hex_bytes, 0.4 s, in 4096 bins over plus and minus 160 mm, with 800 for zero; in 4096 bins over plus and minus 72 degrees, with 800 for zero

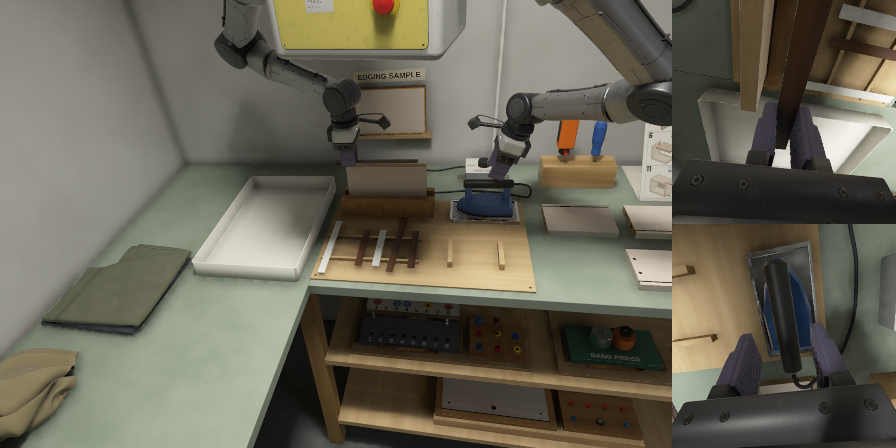R 339 635 1061, -33 94 8, 21 -1 98, 50. L -37 586 1112, 0 100 1, -22 1 -98, 17. Base. Camera 778, -7 58 81, 99 13 0

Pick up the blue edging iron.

80280D90D80080080078086F6F2885800800800FFF800800800
